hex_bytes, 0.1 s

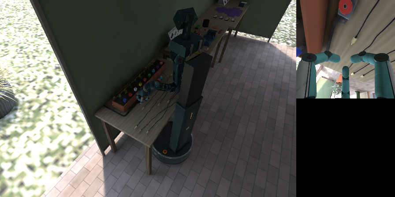R -79 1227 1100, -22 96 -20, 78 5 -63, 28, tips 0 -24 135, 19 11 134, -19 11 134. Base. Camera 2154, -1 73 68, 100 1 0

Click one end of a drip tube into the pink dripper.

8528388907C089B794C4E800811801800800800800800800800800800
